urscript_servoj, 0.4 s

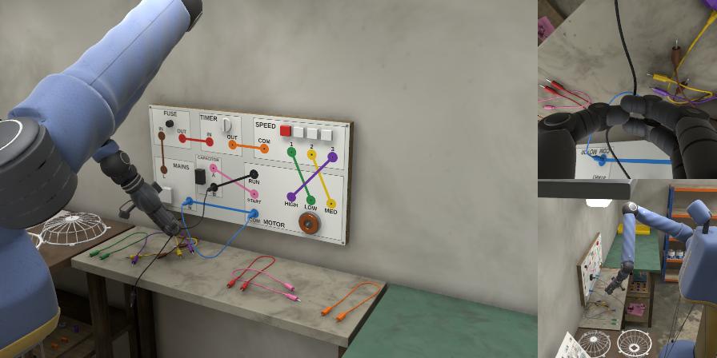R joints 118 -8 -132 112 -69 -5 144, 711 22 927, 44 -35 -82, 55 83 -6, 0, tips 0 -9 159, 15 1 159, -15 5 161. Torso joints 699. Base. Camera -398 -933 1526, 83 48 -29, 50 -87 -1
servoj([2.0632, -0.1324, -2.3036, 1.9513, -1.2076, -0.0942, 2.5209])
rq_move(255)
set_thumb([0.000, -0.009, 0.159])
set_index([0.015, 0.001, 0.159])
set_middle([-0.015, 0.005, 0.161])
set_torso([0.699])
set_base([0.000, 0.000, 0.0000])

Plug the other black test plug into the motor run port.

servoj([2.0282, 0.0223, -2.2971, 2.0397, -1.1442, -0.2328, 2.3076])
set_thumb([0.000, -0.002, 0.155])
set_index([0.015, -0.001, 0.157])
set_middle([-0.015, -0.002, 0.158])
set_base([0.000, 0.000, 0.0005])
